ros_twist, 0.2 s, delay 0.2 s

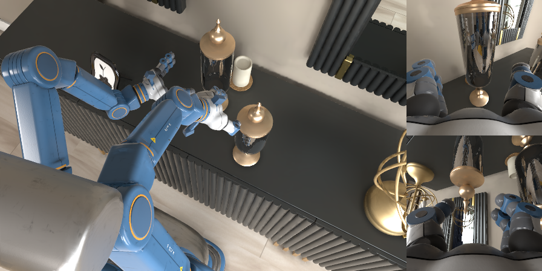R 453 -52 1209, 57 -34 -75, 52 86 0, 60, tips 0 -42 115, 15 41 117, -15 41 117. L 555 162 1092, 83 -56 0, -56 -83 0, 115, tips 0 72 115, 15 -71 117, -15 -70 118. Camera 40 -218 2052, 35 20 -91, 47 -88 -1

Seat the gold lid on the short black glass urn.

finished: true
